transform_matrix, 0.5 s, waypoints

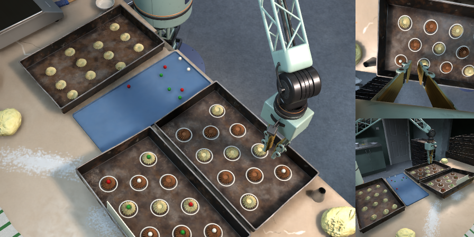R 648 -758 958, 1 -1 -100, -85 52 -2, 23. Base. Camera 534 -1454 2111, -16 52 -84, 95 31 1
matrix: -0.523 -0.852 0.012 0.648 -0.852 0.523 -0.011 -0.758 0.003 -0.016 -1.000 0.958; gripper: 0.023
base: 0.000 0.000 0.000

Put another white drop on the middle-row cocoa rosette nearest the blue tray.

matrix: -0.522 -0.853 0.000 0.486 -0.853 0.522 0.004 -0.633 -0.004 0.002 -1.000 0.961
